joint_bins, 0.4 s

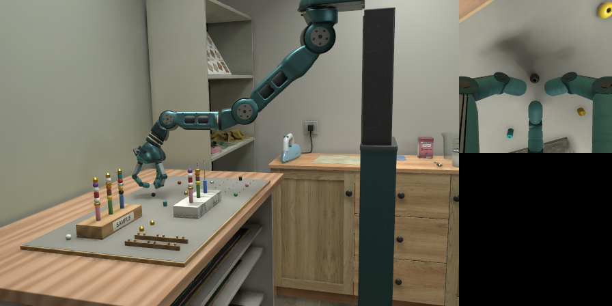R joints -16 41 51 14 -55 158, 629 181 45, -1 0 -100, -83 -56 1, 26, tips 0 -21 136, 18 11 136, -18 10 136. Torso joints 764. Base. Camera -104 1545 405, 31 -94 -16, -95 -31 -3

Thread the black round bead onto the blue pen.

129 130 120 129 134 127 44 128 128 128 128 128 128 128 128 128 128 128 128 128
